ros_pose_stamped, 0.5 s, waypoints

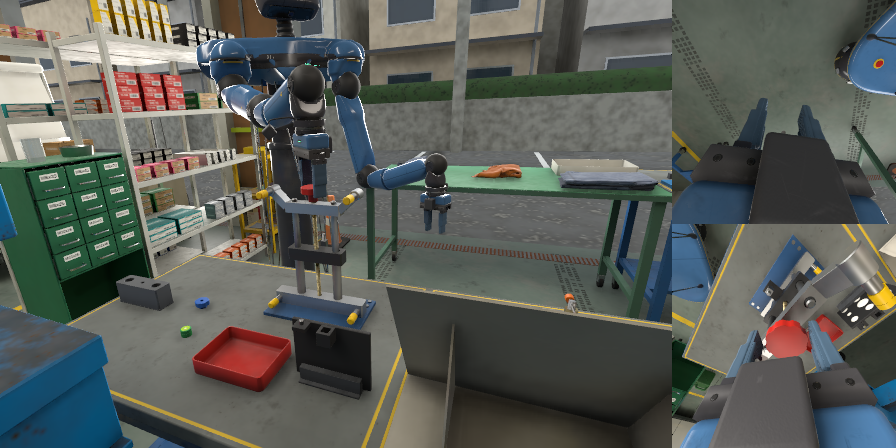R 741 -95 1051, 0 0 -100, 99 15 0, 64. L 471 397 801, 3 2 -100, -89 -46 -3, 44. Base. Camera 1529 -276 1231, -91 27 -31, 29 95 -4
right_pose: {position: {x: 0.7406, y: -0.0945, z: 1.0513}, orientation: {x: -0.650, y: -0.760, z: 0.001, w: 0.000}}
right_gripper: {position: 0.0644}
left_pose: {position: {x: 0.4710, y: 0.3973, z: 0.8012}, orientation: {x: -0.854, y: 0.520, z: -0.008, w: 0.014}}
left_gripper: {position: 0.0438}
base: {forward: 0.0000, left: 0.0000, turn_left: 0.000}

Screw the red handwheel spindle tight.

right_pose: {position: {x: 0.7408, y: -0.0937, z: 1.0512}, orientation: {x: -0.171, y: -0.985, z: 0.002, w: 0.000}}
left_pose: {position: {x: 0.4712, y: 0.3972, z: 0.8011}, orientation: {x: -0.854, y: 0.520, z: -0.008, w: 0.014}}
base: {forward: -0.0001, left: 0.0000, turn_left: 0.001}
